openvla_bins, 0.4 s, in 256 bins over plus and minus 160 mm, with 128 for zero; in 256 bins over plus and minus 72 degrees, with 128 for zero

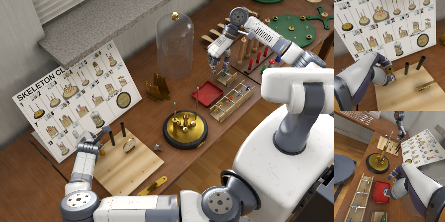R 215 -174 1501, 11 70 70, -87 41 -28, 18, tips 15 24 124, 15 70 125, 7 43 74, -10 40 66, -21 39 59. L -265 129 1432, 32 29 90, 70 56 -43, 15, tips 15 -32 125, 24 -62 125, 6 -61 126, -10 -40 66, -22 -39 60. Base. Camera 1322, -2 -59 -81

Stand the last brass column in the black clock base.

128 128 128 128 128 128 48 128 128 128 128 128 128 128 128 128 128 128 128 128 128 128 128 128 128 128 128 128 0 128 127 128 128 132 128 128 129 127 128 128 128 128 128 128 128 128 128
